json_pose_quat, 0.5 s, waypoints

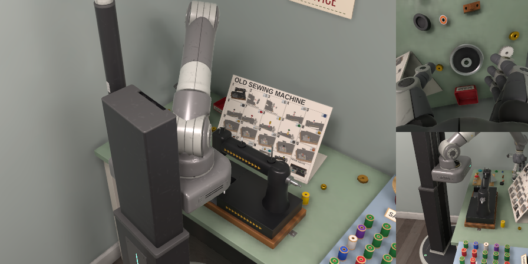R 470 461 83, -1 -1 -100, 20 98 -1, 122, tips 0 -74 176, 30 71 178, 0 72 178, -30 72 178. Base. Camera -625 -882 1321, 50 61 -62, 76 -65 -2
{"arm": {"position": [0.470, 0.461, 0.083], "rotation": [0.005, -0.103, -0.995, 0.004], "gripper": 0.122, "thumb": [0.000, -0.074, 0.176], "index": [0.030, 0.071, 0.178], "middle": [0.000, 0.072, 0.178], "ring": [-0.030, 0.072, 0.178]}, "base": [0.000, 0.000, 0.000]}

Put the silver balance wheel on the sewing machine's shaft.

{"arm": {"position": [0.477, 0.473, 0.065], "rotation": [0.002, -0.094, -0.996, 0.003], "thumb": [0.000, -0.074, 0.175], "index": [0.030, 0.072, 0.178], "middle": [0.000, 0.071, 0.178], "ring": [-0.030, 0.071, 0.178]}, "base": [0.001, 0.000, 0.000]}
